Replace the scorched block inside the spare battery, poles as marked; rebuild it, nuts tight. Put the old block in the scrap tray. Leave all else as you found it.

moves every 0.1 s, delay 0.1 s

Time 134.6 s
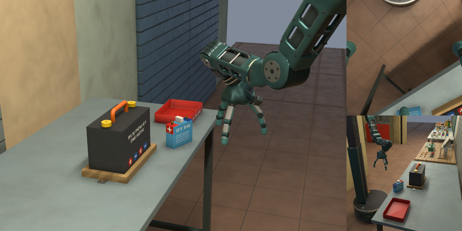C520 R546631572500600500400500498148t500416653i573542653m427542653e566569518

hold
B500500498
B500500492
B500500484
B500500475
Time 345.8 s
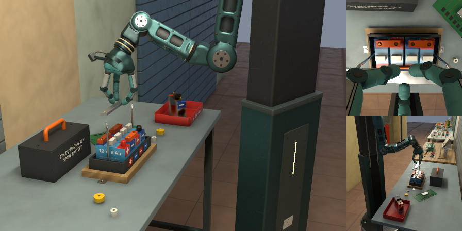C520 R456615594486599504574507567021t500484650i515508650m480512652e540579596

R501513500501499504500
R500510500
R500506500
R500503500
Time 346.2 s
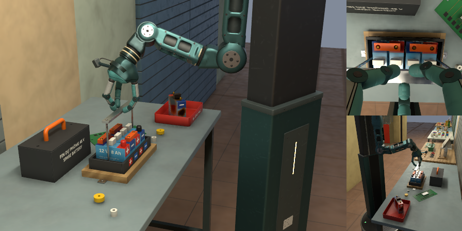C520 R456620594482598505572510568021t500484650i515508650m480512652e544579595

hold
hold
hold
R500505500
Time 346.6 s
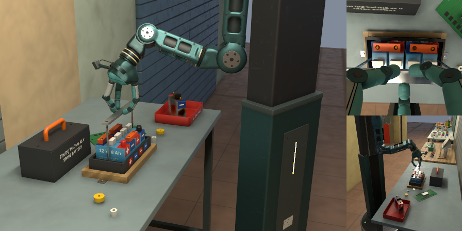C520 R456620594482598505572510568021t500484650i515508650m480512652e544579595

R500510500
R500511500
R500508500
R500504500
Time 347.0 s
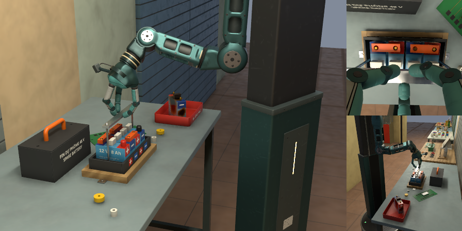C520 R456624594482598505572510568021t500484650i515508650m480512652e544579595

hold
hold
R500507500
R500514500
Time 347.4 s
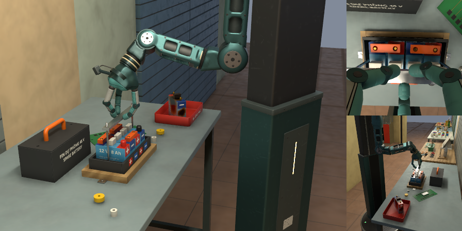C520 R456625594482598505572510568021t500484650i515508650m480512652e545579595

R500520500
R500521500
R501518500
R501512500
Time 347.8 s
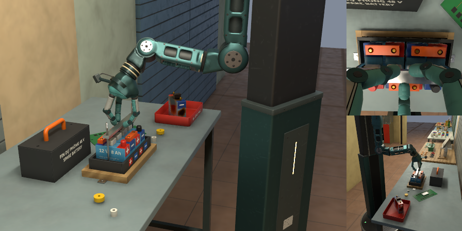C520 R456633594482598505572510568021t500484650i515508650m480512652e545579595

R500506500
hold
hold
Rt500502499
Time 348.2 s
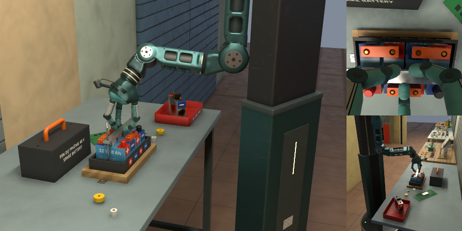C520 R456636594482598505572510568021t500484650i515508650m480512652e545579595

Rt500499500i498499499m508496497
Rt500492502i505503501m501499499
Rt500488502i509505502m496502500
Ri510506502
Rt500494501i506504502m495503501
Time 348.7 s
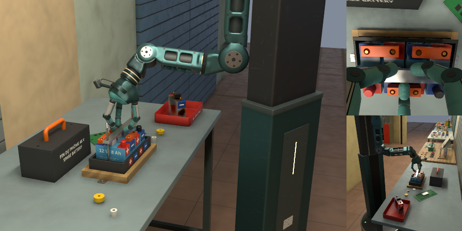C520 R456636594482598505572510568032t500475652i520512651m478513652e545579595

R500499500m498501501
R500492500
R501485499
R503479496500499500500
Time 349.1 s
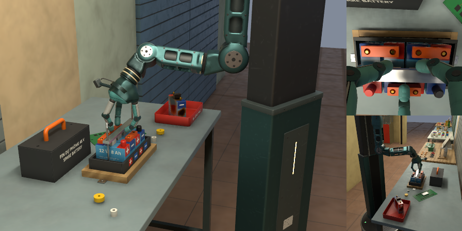C520 R456634594482598505572510568041t500472652i525514653m475514653e545579595

R506478490500498499500
R512484478500497498500
R517492466500496497500
R518500456499495497500
